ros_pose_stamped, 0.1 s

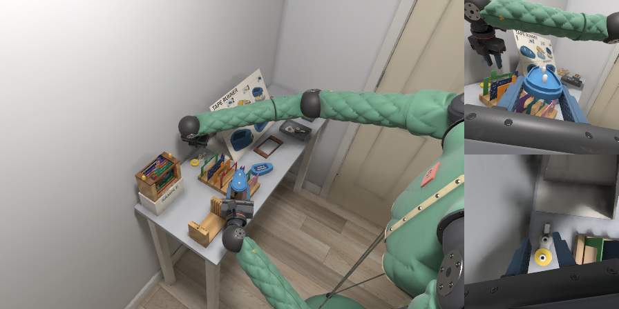R 937 -230 99, 11 -46 -88, -97 -24 0, 36. L 645 -52 172, 41 -91 5, -91 -41 0, 56. Camera 373 588 1048, 30 -63 -71, -88 -48 4
right_pose: {position: {x: 0.9370, y: -0.2299, z: 0.0990}, orientation: {x: 0.763, y: -0.599, z: 0.190, w: 0.151}}
right_gripper: {position: 0.0364}
left_pose: {position: {x: 0.6451, y: -0.0515, z: 0.1720}, orientation: {x: 0.579, y: -0.373, z: 0.610, w: 0.393}}
left_gripper: {position: 0.0560}

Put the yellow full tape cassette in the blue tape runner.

right_pose: {position: {x: 0.9375, y: -0.2301, z: 0.0890}, orientation: {x: 0.751, y: -0.615, z: 0.187, w: 0.151}}
left_pose: {position: {x: 0.6454, y: -0.0515, z: 0.1723}, orientation: {x: 0.578, y: -0.373, z: 0.610, w: 0.393}}
left_gripper: {position: 0.0464}
